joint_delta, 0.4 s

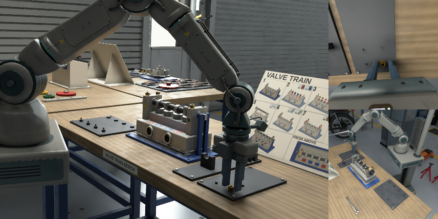R joints 22 48 -8 91 10 42 -54, 560 -265 847, 0 0 -100, 32 -95 0, 30. Torso joints 528. Base. Camera 50 -1123 1244, 34 92 -21, 94 -34 4

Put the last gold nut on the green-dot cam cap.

R498501499503499491502470 B500500500
